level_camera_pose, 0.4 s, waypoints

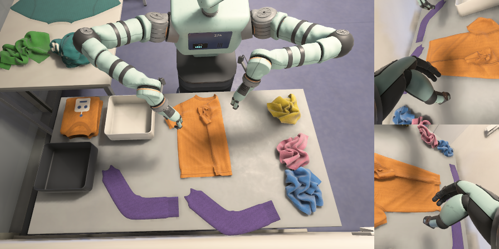R -86 823 402, -15 99 9, 82 17 -54, 36, tips 12 15 104, 18 64 105, 3 64 106. L 189 815 490, 16 97 20, 61 -26 75, 37, tips 12 -14 104, 18 -64 105, 3 -64 106. Base. Camera 1797, -3 91 42, 100 3 0
R479706350485599509582517446036t500500500i500500500m500500500 L547704372516597520561474575037t500500500i500500500m500500500 B500500500

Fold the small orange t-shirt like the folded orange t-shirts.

R478706350485599509582517446036m500499500 L521727384505600504590494543037
